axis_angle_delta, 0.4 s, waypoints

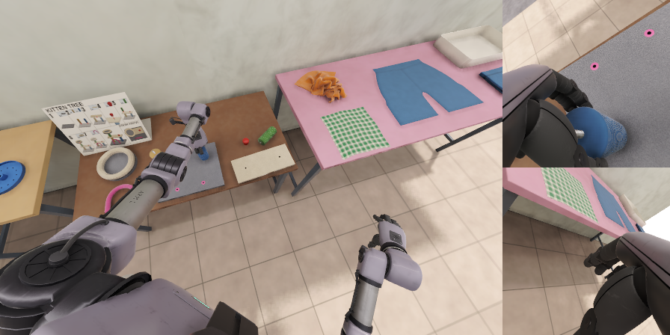R 469 -390 917, 16 -19 -97, 99 4 15, 96, tips 15 -12 123, 26 105 124, 5 106 125, -16 106 122, -40 102 103. L 492 507 845, 18 29 -94, 64 69 33, 55, tips 14 -12 124, 24 -82 125, 5 -83 125, -12 -43 56, -28 -40 50. Base. Head 28 67. Camera 212 28 1629, 35 19 -92, 47 -88 0

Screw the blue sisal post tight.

right position: 0.0 0.0 0.0; thumb: 0.0 0.0 0.0; index: 0.0 0.0 0.0; middle: 0.0 0.0 0.0; ring: 0.0 0.0 0.0; little: 0.0 0.0 0.0
left position: 0.1 0.0 0.0; rotation: 0.43 -0.08 0.90 1.7; gripper: 5.7; thumb: 0.0 0.2 0.0; index: 0.0 -0.1 0.0; middle: 0.0 -0.1 0.0; ring: 0.0 0.0 0.0; little: 0.0 0.0 0.0
base: 0.0 0.0 0.0
